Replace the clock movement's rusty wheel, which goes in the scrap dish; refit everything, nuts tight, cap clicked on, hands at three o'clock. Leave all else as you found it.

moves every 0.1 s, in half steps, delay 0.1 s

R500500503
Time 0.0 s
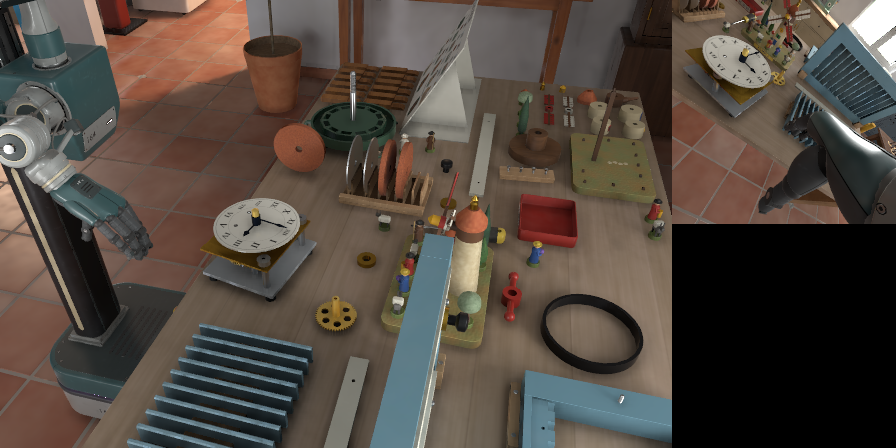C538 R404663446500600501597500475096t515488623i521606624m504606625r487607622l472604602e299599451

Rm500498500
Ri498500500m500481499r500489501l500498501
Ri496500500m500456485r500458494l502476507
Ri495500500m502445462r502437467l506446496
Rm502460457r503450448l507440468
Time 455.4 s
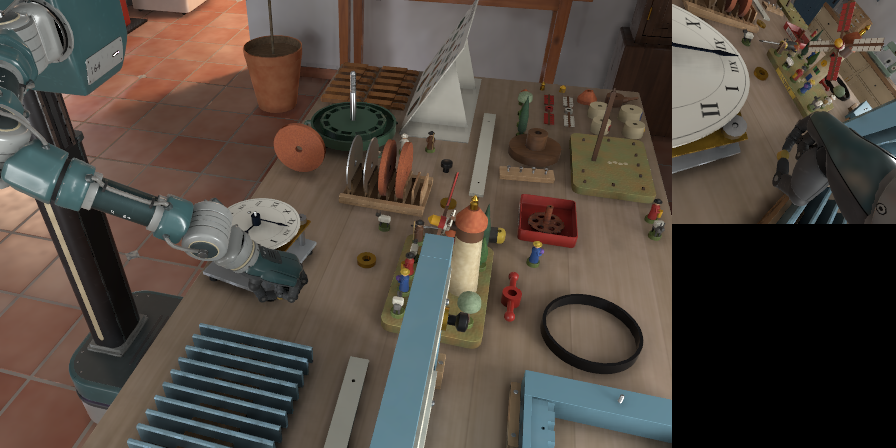C538 R475682439500600500595500530002t517534606i518558607m507544563r490542557l478542552e380595420

R468430590500498500500e464478491
R466434599
R463436602
R463438602
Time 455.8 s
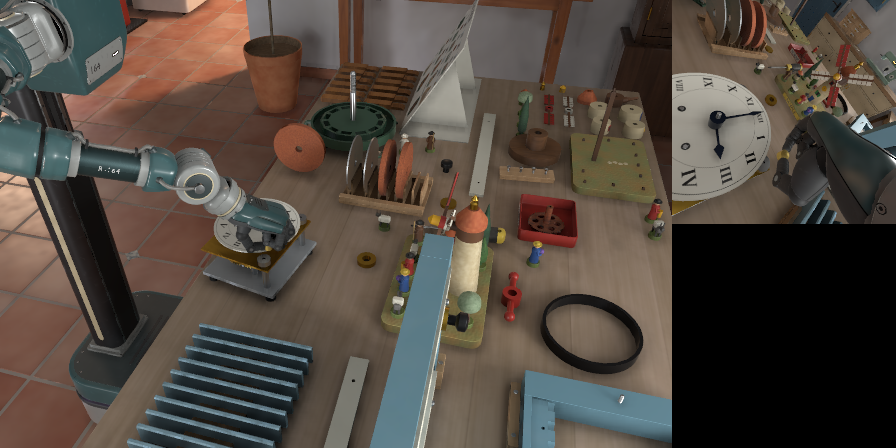C538 R468668459501600499595500531003t517534606i518558607m507545563r490542556l478542551e374590419

R467450594502498501500
R471468580
R484500549
R493532518e512502502
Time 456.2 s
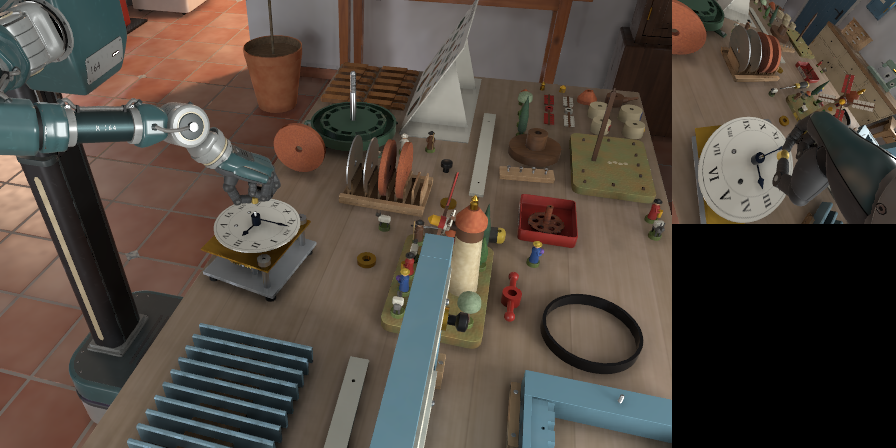C538 R462661475500600500595500532003t517534606i518558607m507545563r490542556l478542551e375589419

R497540503e513504503
R499530502e509508502
R497516503e504508501
Re500504500
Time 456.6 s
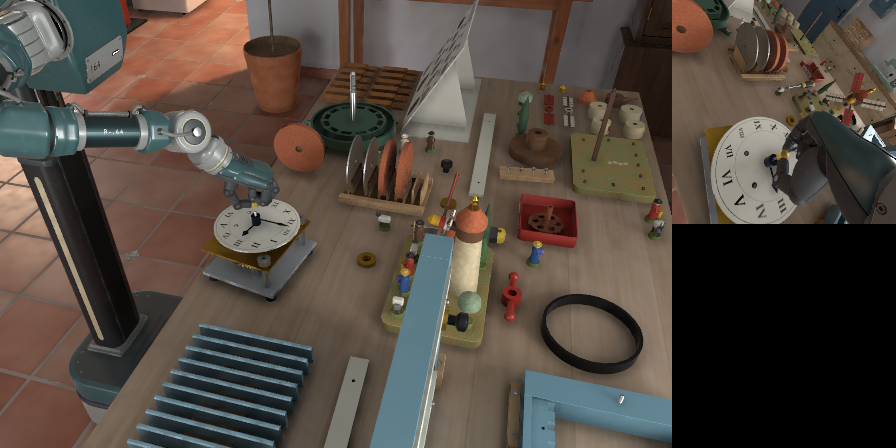C538 R462668475500600500595500532003t517534606i518558607m507545563r490542556l478542551e377590420

hold
hold
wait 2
R499500502
R499506502
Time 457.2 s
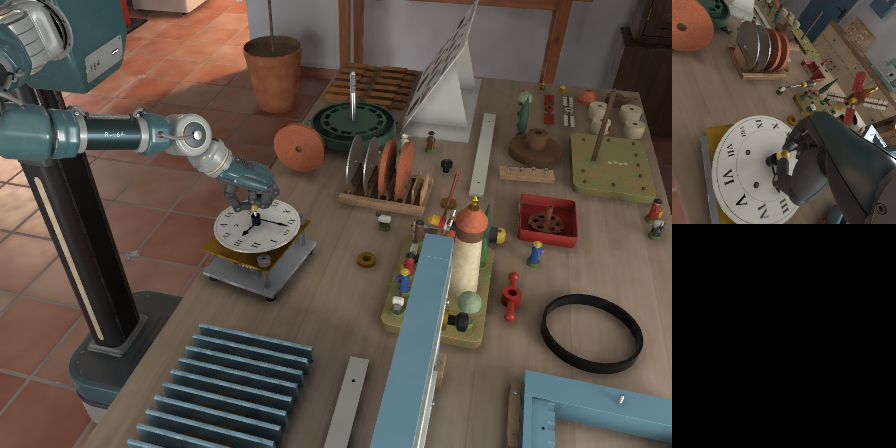C538 R462668475500600500595500532003t517534606i518558607m507545563r490542556l478542551e377590420

R499510502
R500510503
R500508503
R497506503
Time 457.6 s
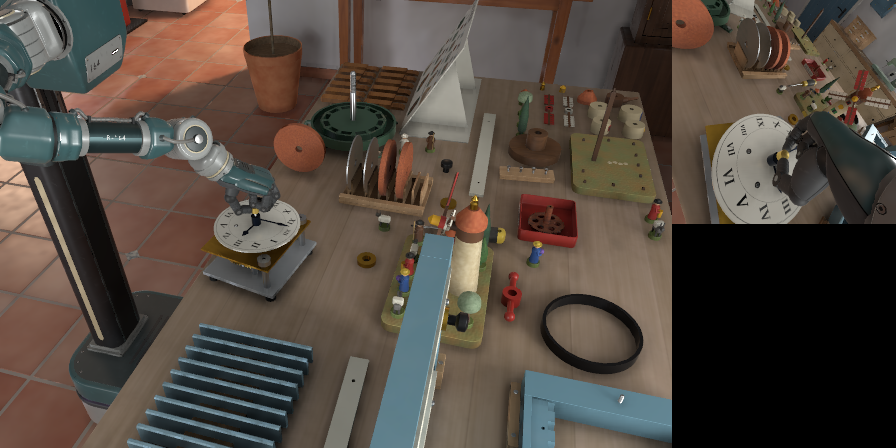C538 R462670474500600500595500532003t517534606i518558607m507545563r490542556l478542551e378591420

R497504503
hold
hold
hold
R497500503t502511494i503487493m500499501r500500501l501500501
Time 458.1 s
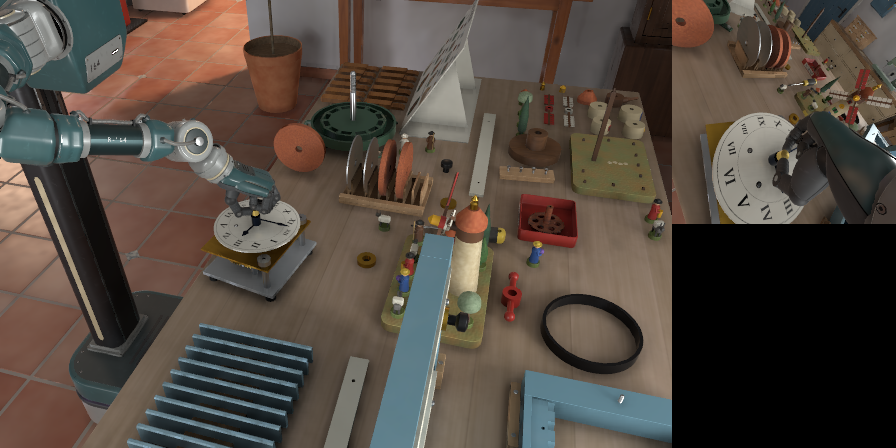C538 R462671474500600500595500532003t517534606i518558607m507545563r490542556l478542551e378591420

R497502503t503520488i504480487m500499502
Rt504526483i506476482m500500501
R497502503i506475481r500501500
R497506503t504527482i506474480m500501499r500501499
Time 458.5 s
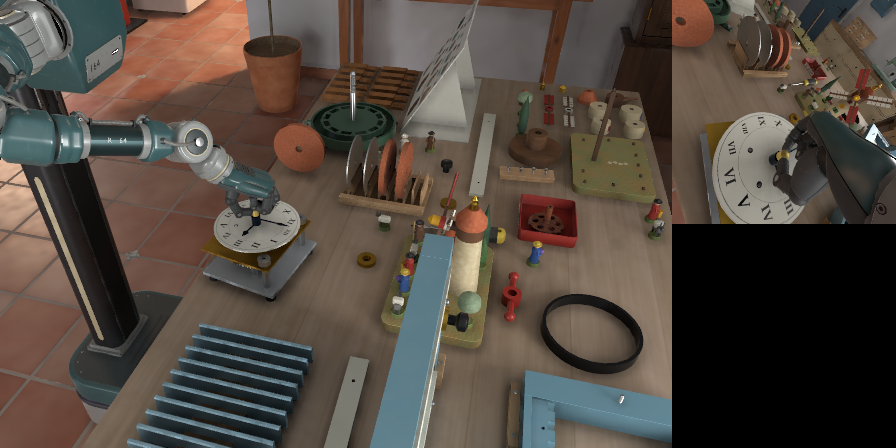C538 R462671475500600500595500532002t517535606i518558608m507545564r490542557l478542552e378591420

R499512502l500500499
R499516502m500500499
R499522502
R499528502
